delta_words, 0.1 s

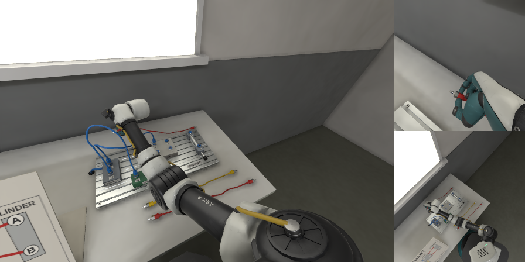R -333 492 534, -30 95 -12, -61 -9 79, 2, tips 18 34 106, 18 59 108, 7 43 67, -10 40 60, -21 39 54. Base. Head -41 36. Camera 565, 5 65 76, 100 -7 0

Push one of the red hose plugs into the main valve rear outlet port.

R right 32 up 46 away 18 tipaway 7 ccw 4 tipright 1 close 2t502514492i503485491m500500497r500501497l500501498 B500500500
